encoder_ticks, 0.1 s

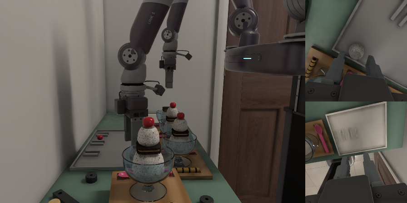R joints 22 13 45 106 0 17 -23, 338 -302 169, 0 0 -100, 0 -100 0, 31. L joints -7 45 41 68 1 26 29, 481 135 64, 0 0 -100, 38 -92 0, 46. Torso joints 807. Base. Camera 448 701 272, -3 -98 -18, -100 3 1
2301,2193,2555,3254,2050,2240,1792,31,1967,2564,2515,2821,2055,2338,2381,46,807,0,0,2048

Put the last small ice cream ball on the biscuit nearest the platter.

2301,2193,2555,3254,2050,2240,1791,31,1966,2573,2514,2815,2055,2335,2382,46,807,0,0,2048
